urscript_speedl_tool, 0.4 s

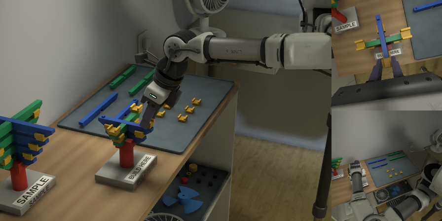R -40 647 1199, -35 92 15, 40 0 92, 25. Base. Camera 814, 0 46 89, 100 -1 0

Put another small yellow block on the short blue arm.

speedl(in_tool([-0.001, -0.001, 0.003, 0.00, 0.00, 0.00]), a=5)
rq_move(255)
set_base([0.000, 0.000, 0.000])
